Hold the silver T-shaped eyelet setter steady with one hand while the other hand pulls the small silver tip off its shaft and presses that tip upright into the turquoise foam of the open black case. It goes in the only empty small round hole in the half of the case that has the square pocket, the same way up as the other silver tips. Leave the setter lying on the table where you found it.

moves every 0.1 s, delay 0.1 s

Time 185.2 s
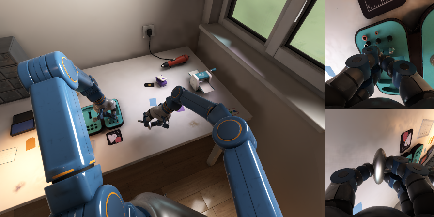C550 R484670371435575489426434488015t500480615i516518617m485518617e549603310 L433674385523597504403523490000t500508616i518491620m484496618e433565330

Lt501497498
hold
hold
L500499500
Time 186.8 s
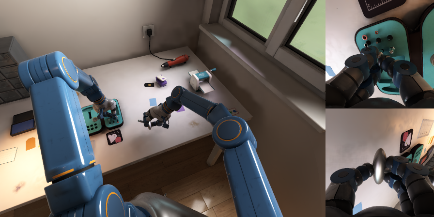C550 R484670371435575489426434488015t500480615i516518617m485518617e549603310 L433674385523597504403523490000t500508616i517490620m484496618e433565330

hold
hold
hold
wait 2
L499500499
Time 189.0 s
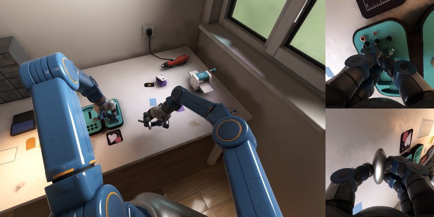C550 R484670371435575489426434488015t500480615i516518617m485517617e549603310 L433675385523597504403523490000t500508616i517490621m484496618e432566331

hold
hold
hold
hold
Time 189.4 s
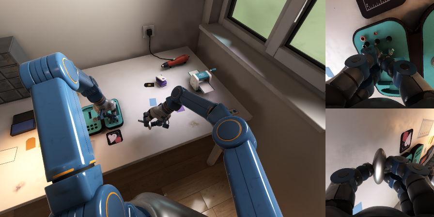C550 R484670371435575489426434488015t500480615i516518617m485517617e549603310 L433675385523597504403523490000t500508616i517490621m484496618e432566331

hold
hold
hold
L500501500
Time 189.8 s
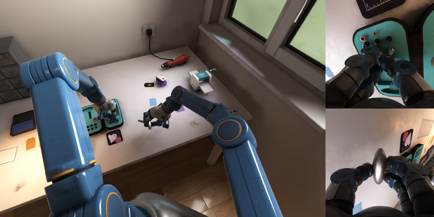C550 R484670371435575489426434488015t500480615i516518617m485517617e549603310 L433675385523597504403523490000t500508616i517490621m484496618e432566331

hold
L500502500
L500503500
hold
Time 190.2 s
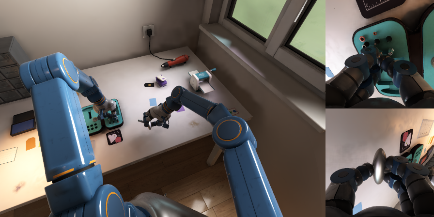C550 R484670371435575489426434488015t500480615i516518617m485517617e549603310 L433675385523597504403523490000t500508615i517490621m484496618e432566331

L501504500
Lt501498499i496506497
Lt501498499
Lt501498500i495507497
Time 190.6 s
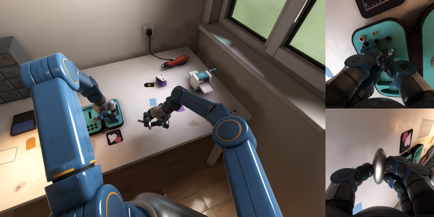C550 R484670371435575489426434488015t500480615i516518617m485517617e549603310 L433675385523597504403523490000t500507615i517489621m484495618e432566331

Lt501499500
Lt501499500
hold
hold
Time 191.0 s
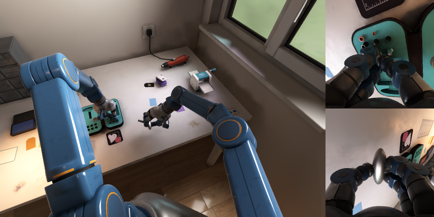C550 R484670371435575489426434488015t500480615i516518617m485517617e549603310 L433675385523597504403523490000t500507615i517489621m484495618e432566331

hold
hold
hold
hold
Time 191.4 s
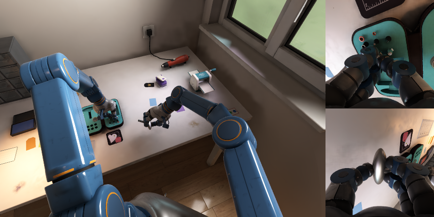C550 R484670371435575489426434488015t500480615i516518617m485517617e549603310 L433675385523597504403523490000t500507615i517489621m484495618e432566331

hold
hold
hold
hold
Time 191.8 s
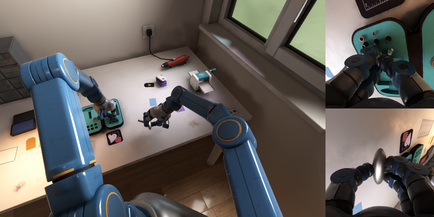C550 R484670371435575489426434488015t500480615i516518617m485517617e549603310 L433675385523597504403523490000t500507615i517489621m484495618e432566331

hold
hold
hold
hold
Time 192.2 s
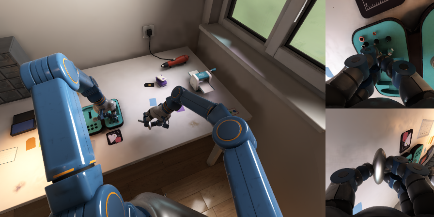C550 R484670371435575489426434488015t500480615i516518617m485517617e549603310 L433675385523597504403523490000t500507615i517489621m484495618e432566331

L501502500t501499499i498506497
L501500500i499502499
Lt500501500i500499500m500499500
L500499499i499499498
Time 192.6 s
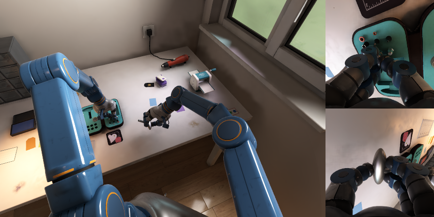C550 R484670371435575489426434488015t500480615i516518617m485517617e549603310 L433675385523597504403523490000t500508616i518490620m484495618e432566331

L500498499t500502500i498496498m500498501
L500497500t500502500i498498496m500496502
L500495500t500506500i498491498m500493503
L500494500t500510500i498487499m501489501
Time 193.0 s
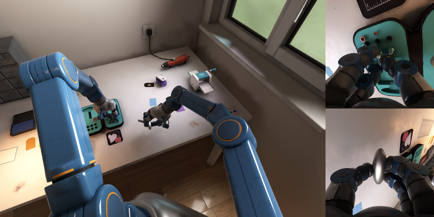C550 R484670371435575489426434488015t500480615i516518617m485517617e549602310 L433674385523597504403523490000t500510616i517488618m484495618e432565331

L503493498m501490500
L506493497t500505500i499496500m501492498
L508494496i499502500m501493499
L508496495i500505500m500496499
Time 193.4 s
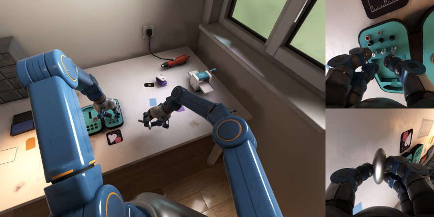C550 R484670371435575489426434488015t500480615i516518617m485517617e549602310 L434672385523597504403523490013t500518616i516478617m484487618e433563330

L507497496
L506497497i500503500
hold
hold
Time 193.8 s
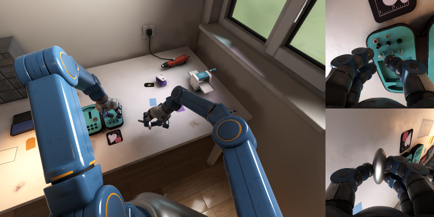C550 R484670371435575489426434488015t500480615i516518617m485517617e549603310 L438670383523597504403523490013t500519616i515483617m485484617e434560329

L500499500
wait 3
L501502500
L501503500
L501503500
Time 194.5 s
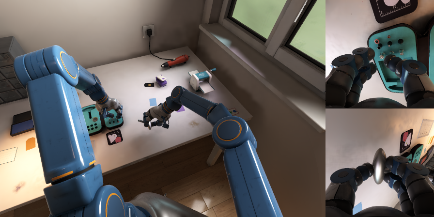C550 R484670371435575489426434488015t500480615i516518617m485517617e549602310 L438670383523597504403523490013t500519616i515483617m485483617e435560329

L500503499
L500503499
L500502500
L500502500
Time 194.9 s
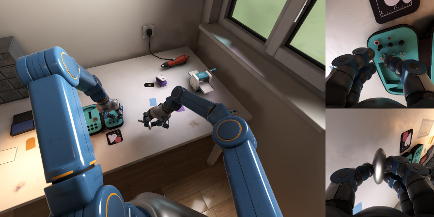C550 R484670371435575489426434488015t500480615i516518617m485517617e549602310 L438672383523597504403523490012t500518616i515483617m485483617e434561330

L499502499
Lt500501501
hold
L500501500
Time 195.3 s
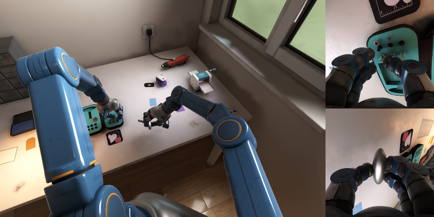C551 R482675365435575490426434488015t500480615i516518617m485517617e546607305 L436677378523597504403523490011t500517615i515483617m485483617e432566325

hold
Lt500503502
hold
hold
Lt500504502
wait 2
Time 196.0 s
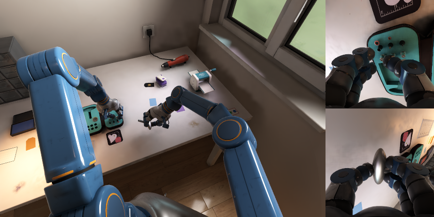C551 R482675366435575490426434488015t500480615i516518617m485517617e546607305 L436677378523597504403523490011t500517616i515483617m485483617e432566325

Lt500504501
hold
R499500500501499499500 L499498499t500505501
R499501500506494496500 L499487499e504491497
R499501499510489494500 L499476499
R499501499511487493500 L499471498t500499500
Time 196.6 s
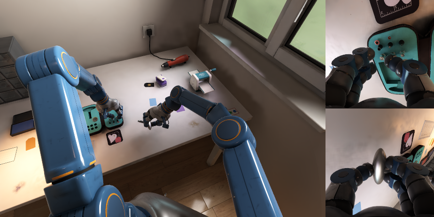C551 R482675365438578490424437482015t500480615i516518617m485517617e546606305 L435674378523597504403523490014t500520616i515483617m485483617e432564324

R500502500511487492500 L496470495t500502499i500496500m500495500
R499502500511487492500 L493469492t500507499i500490500m500490500
R499502499510487493500 L491467489t500513500i500485500m500485500
R499502499509486492500 L490466488t500517500i500485500m500483500
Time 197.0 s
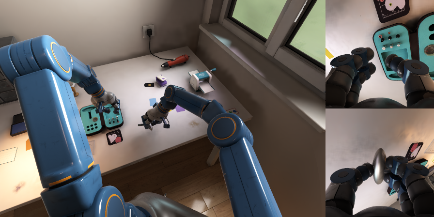C550 R484672371449586492424451457015t500480615i516518617m485517617e545598310 L436656381523597505403523490020t500523616i515480617m485480617e435551323

R500502500509486492500 L491471490t500516500i500484500m500484500
R499502500508486492500 L495484495i500488500m500488500
R499502500507485492500
R499502499507485492500 Lt500502500
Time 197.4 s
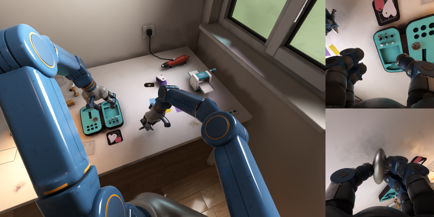C550 R484673371461592494431467435015t500480615i516518617m485517617e540596310 L433645377523597505403523490054t500540616i515464617m485463617e435543316

R499502499507485492500
R499502500506485492500
R499503499506485491500
R499503499505485491500
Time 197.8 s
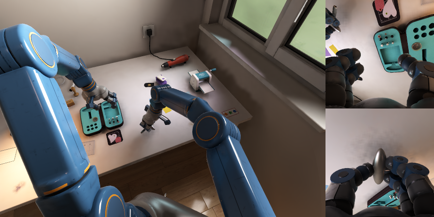C550 R483674371474596496446482418015t500480615i516518617m485517617e534596310 L433645377523597504403523490059t500542616i515460617m485460617e435543316

R499501500504484492500
R499502500504484492500
R499502500504484491500
R499503499503484491500
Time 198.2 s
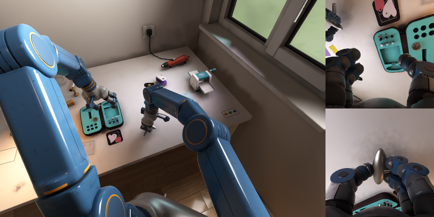C550 R483675371487599499466494406015t500480615i516518617m485517617e527597308 L433645377523597504403523490059t500542616i515460617m485460617e435543316

R499504500502486492500
R499509499501491494500
R499512499501496497500
R500512500
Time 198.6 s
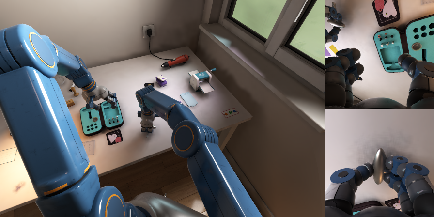C550 R482678370499600500486500401015t500480615i516518617m485517617e520601307 L433645377523597504403523490059t500542616i515460617m485460617e435543316

R500508500
hold
R500501500500499500500
hold
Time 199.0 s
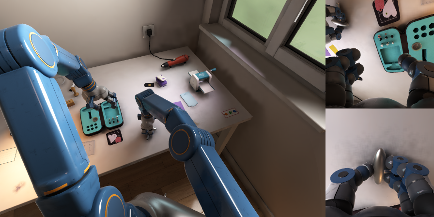C550 R482682370500600501486501401015t500480615i516518617m485517617e519604306 L433645377523597504403523490059t500542616i515460617m485460617e435543316

R500501499500500500500
hold
hold
Rt500509496i499492496m500491496
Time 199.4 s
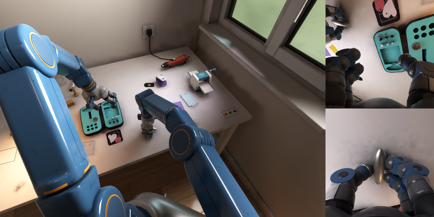C550 R482682370500600502487502401015t500480615i516518617m485517617e519603306 L433645377523597504403523490059t500542616i515460617m485460617e435543316

Rt500502499i500498499m500498499
Rt500499500i500501500m500501500
Rt500498500i500501500m500501500
Rt500498500i500502500m500502500
Rt500497500i500502500m500502500
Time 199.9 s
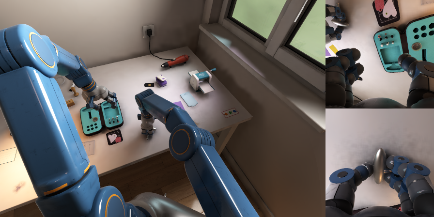C550 R482682370500600501487501401019t500478615i516520617m484519617e519603306 L433645377523597504403523490059t500542616i515460617m485460617e435543316

Rt500492500i500508500m500509500
Rt500490500i499510500m500511500
Rt500490501i499511500m500511500
Rt500492501i499509500m501509500
Rt500494501
